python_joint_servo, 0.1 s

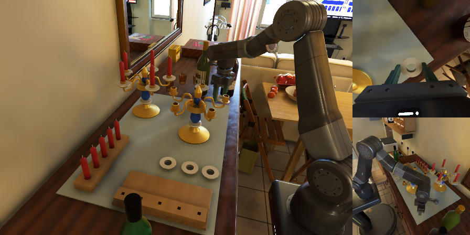R joints 46 43 68 0 69 -9, 417 -460 74, 0 0 -100, -60 -80 0, 57. Torso joints 513. Base. Camera 408 521 563, 18 -82 -54, -97 -25 4
arm.servo_j([0.797, 0.748, 1.184, -0.001, 1.202, -0.159])
arm.gripper.move(0.057)
torso.move(0.513)
base.move(0.000, 0.000, 0.000)

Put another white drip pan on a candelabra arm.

arm.servo_j([0.766, 0.656, 1.177, -0.001, 1.303, -0.129])
arm.gripper.move(0.054)
